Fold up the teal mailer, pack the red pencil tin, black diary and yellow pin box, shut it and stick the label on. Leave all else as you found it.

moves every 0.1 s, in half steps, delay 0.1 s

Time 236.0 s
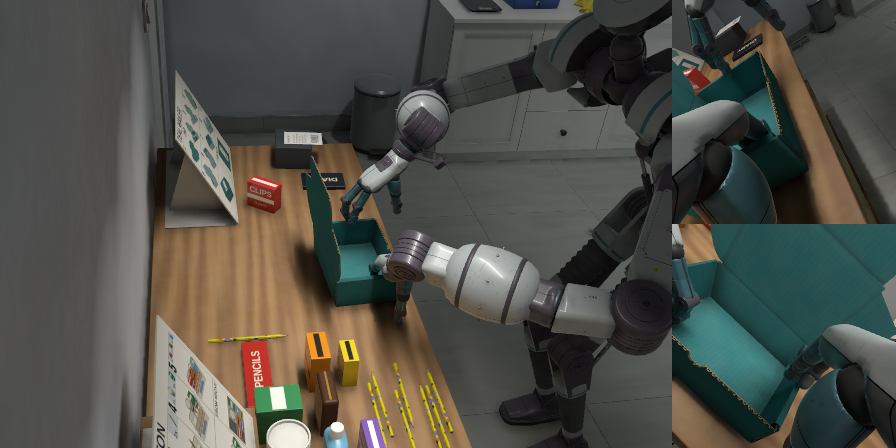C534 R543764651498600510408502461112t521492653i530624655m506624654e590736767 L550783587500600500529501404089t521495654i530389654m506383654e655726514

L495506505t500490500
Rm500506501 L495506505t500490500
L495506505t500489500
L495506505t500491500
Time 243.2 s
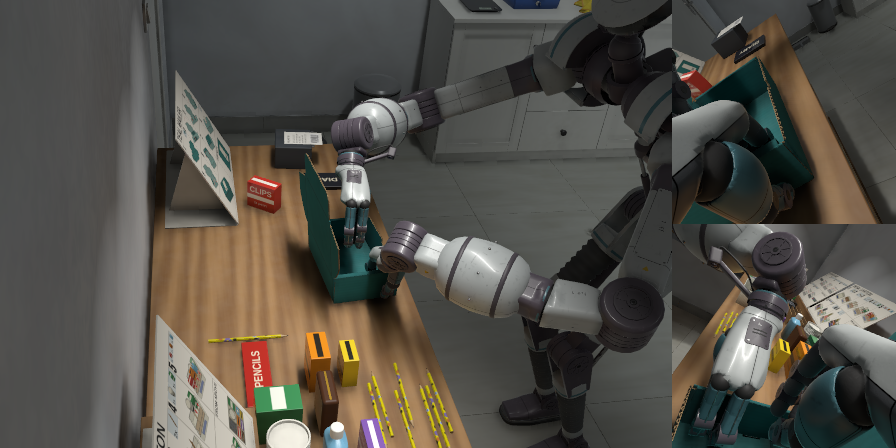C534 R528755606501595470497470405004t522546654i530570655m506571654e579735744 L547782593500600500529500404004t523439649i529415654m505414653e651727517

R492522448494478502500 Lt502484492i500509498m501508497
R493522460496484501500
R497522472496490501500
R500520485
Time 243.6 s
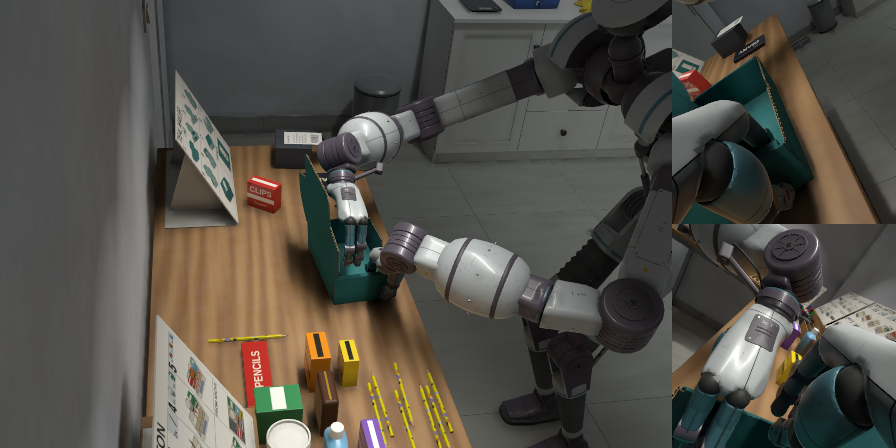C534 R527760595505594466511466407004t522546654i530570654m506571654e577737730 L547782593500600500529500404004t523439649i530415654m506414653e652728517

R499518496
R500516500
R500518500 L500500500498500501500
R500518500
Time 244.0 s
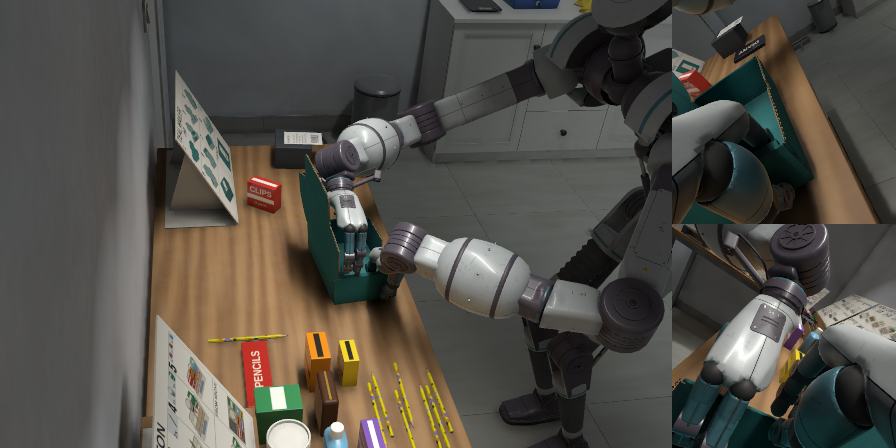C534 R527764594504594466511466407004t522546654i530570654m506571654e578739729 L547782593500600500529500404004t524439649i530415654m506414653e652728517

R500518500
R502516499
R502520499
R501526498
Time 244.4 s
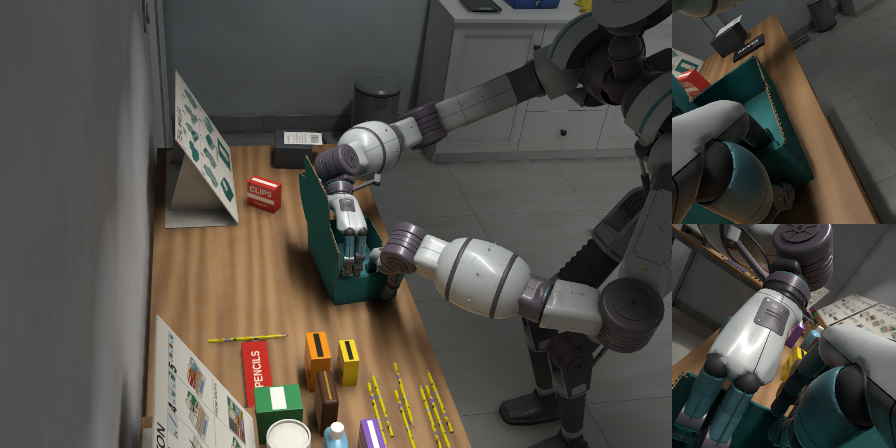C534 R527766594504594465511465407004t522546654i530570654m506570654e579740729 L547783593500600500529500404004t524440649i529415654m506414653e651728517

R499530498
R500530500m499502502 Lt502483491
Ri499499500
Rm499503502
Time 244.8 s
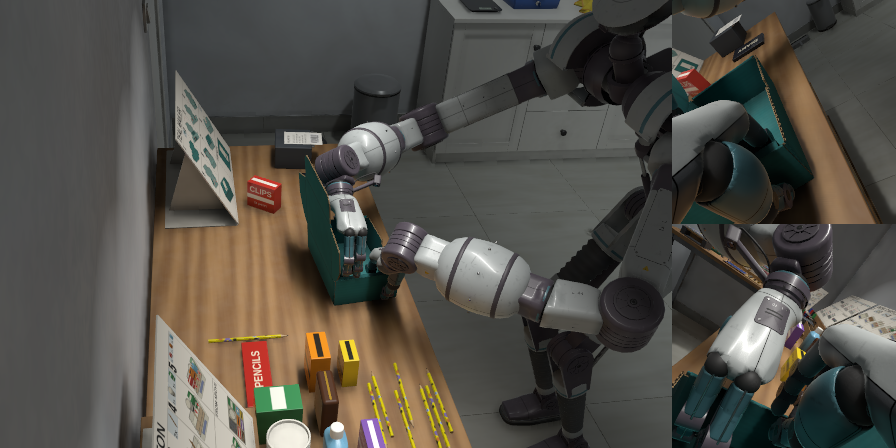C534 R527766594504593464511464407004t522546654i530571654m506568653e580741729 L547783593500600499530500404004t523440649i529415654m506414653e651728517

Ri499498500
R499530498m500504502 Lt501488495i500506499m500505498
R499532498i500497500 Lt500497499i500501500m500501500
R499534498m500505503 Lt500501500i500499500m500499500
R499536498 L498498501
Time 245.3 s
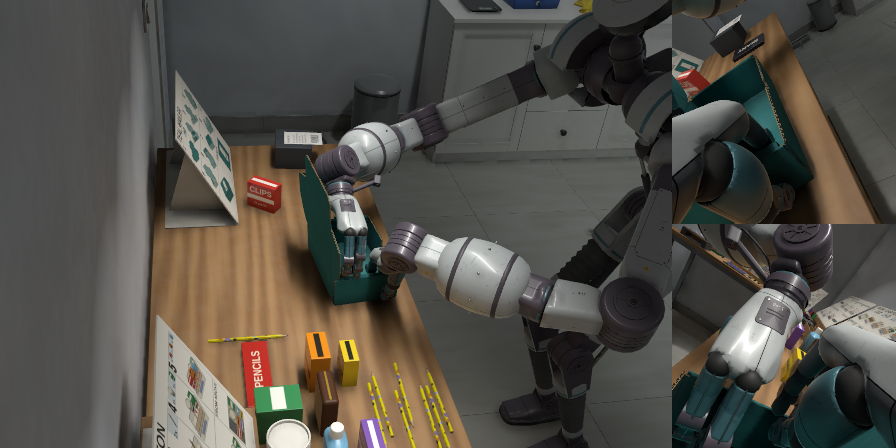C534 R527766594504593464511464408004t522546654i529572655m505569654e580741729 L547782593500600499530500404006t523440650i529415654m506414653e651728517

R498538499i500494499m500503502 Lt500500499i500499500m500499500
R498538501 Lt501499499i500499500m500499500
Ri500491497 Lt501502499i500496500m500496500
R498536501i500488497m500499499
